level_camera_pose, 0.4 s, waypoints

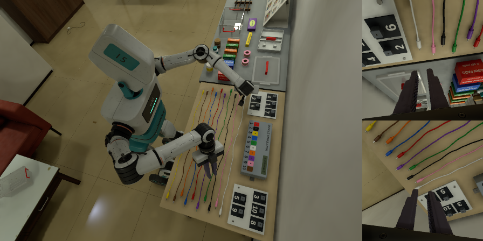R -15 915 254, 4 93 -35, 87 15 48, 20. L 244 1013 806, 20 77 61, -95 0 31, 19. Base. Camera 1129, -15 85 51, 99 17 0
R496729313504593465587515548020 L561753452520577561405500531019 B500500500

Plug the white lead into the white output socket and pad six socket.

R501748291494585448599511507020 L561762452520577561405500531019
